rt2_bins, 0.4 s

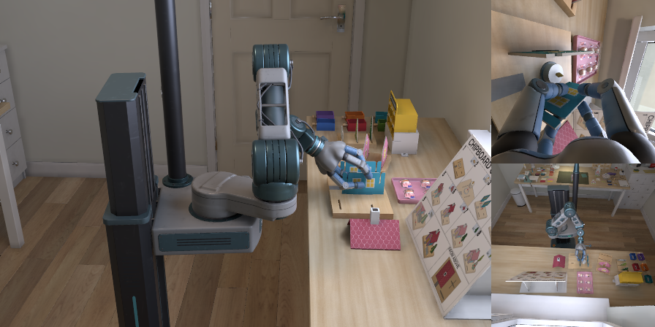R 484 185 76, 83 -6 -56, 34 -74 58, 31, tips 0 -25 158, 24 0 158, 0 25 158, -24 0 158. Base. Camera 108 -1387 856, 2 91 -42, 100 -3 -2

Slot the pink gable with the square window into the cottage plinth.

0 129 130 157 128 129 132 206 128 128 128 128 128 128 128 128 128 128 128 128 128 128 128
